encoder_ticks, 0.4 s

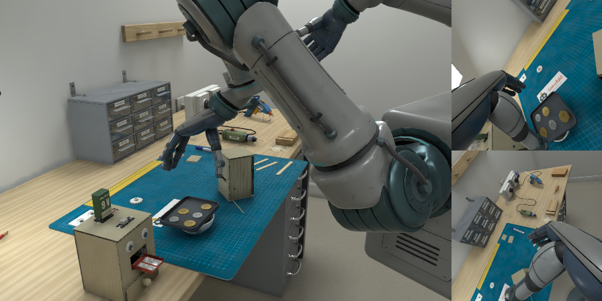R joints 148 58 72 116 77 85 -64, 503 -94 356, 41 76 -51, 57 -65 -50, 93, tips 15 -10 122, 21 103 119, 4 105 123, -13 105 119, -28 101 98. L joints 155 30 34 119 70 87 -118, 489 206 133, -15 25 -96, -88 -47 2, 93, tips 15 10 122, 21 -103 119, 4 -105 123, -13 -106 119, -28 -102 98. Torso joints 648. Camera -146 610 453, 74 -57 -35, -62 -79 -1
3734,2704,2867,3371,2928,3010,1317,93,15,-10,122,21,103,119,4,105,123,-13,105,119,-28,101,98,3811,2388,2429,3406,2843,3040,706,93,15,10,122,21,-103,119,4,-105,123,-13,-106,119,-28,-102,98,648

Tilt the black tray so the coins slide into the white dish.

3734,2705,2867,3371,2928,3010,1317,93,15,-10,122,21,103,119,4,105,123,-13,105,119,-28,101,98,3717,2372,2411,3424,2780,2986,820,93,15,10,122,21,-103,119,4,-105,123,-13,-106,119,-28,-102,98,648
